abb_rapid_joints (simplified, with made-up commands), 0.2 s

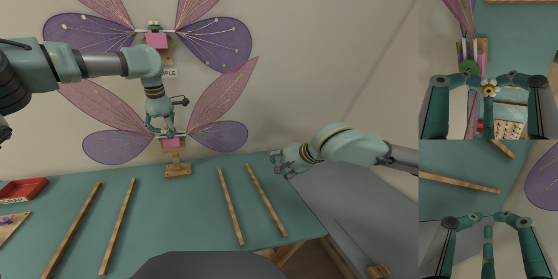R joints 97 64 -89 131 94 -90 98, 496 -266 217, 56 9 -82, 83 -4 56, 23, tips 0 -19 146, 17 10 146, -16 9 146. L joints 126 25 -119 80 148 -95 116, 576 165 313, 12 -1 -99, -74 -67 -8, 27, tips 0 22 131, 19 -10 131, -18 -10 131. Torso joints 324. Base. Head 0 34. Camera 114 -1 596, 82 0 -57, 0 -100 0
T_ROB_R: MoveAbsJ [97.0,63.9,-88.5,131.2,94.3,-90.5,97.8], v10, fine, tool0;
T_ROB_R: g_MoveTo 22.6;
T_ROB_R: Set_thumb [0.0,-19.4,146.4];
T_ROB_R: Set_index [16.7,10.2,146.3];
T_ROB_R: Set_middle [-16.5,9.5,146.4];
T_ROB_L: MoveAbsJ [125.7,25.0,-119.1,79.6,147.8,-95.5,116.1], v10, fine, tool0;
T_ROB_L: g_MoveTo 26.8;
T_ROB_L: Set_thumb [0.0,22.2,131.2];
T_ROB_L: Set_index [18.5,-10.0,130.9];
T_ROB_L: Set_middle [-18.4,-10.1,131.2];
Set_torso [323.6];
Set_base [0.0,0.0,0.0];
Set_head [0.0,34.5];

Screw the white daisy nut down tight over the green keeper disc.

T_ROB_R: MoveAbsJ [97.0,63.9,-88.5,131.3,94.2,-90.5,97.9], v10, fine, tool0;
T_ROB_R: g_MoveTo 23.2;
T_ROB_R: Set_thumb [0.0,-19.9,146.4];
T_ROB_R: Set_index [17.5,10.7,146.4];
T_ROB_R: Set_middle [-16.7,9.9,146.3];
T_ROB_L: MoveAbsJ [119.6,18.0,-116.3,58.3,155.7,-109.0,117.3], v500, fine, tool0;
T_ROB_L: g_MoveTo 12.0;
T_ROB_L: Set_thumb [0.0,9.5,123.6];
T_ROB_L: Set_index [0.9,-0.3,119.2];
T_ROB_L: Set_middle [-0.6,-0.3,118.7];
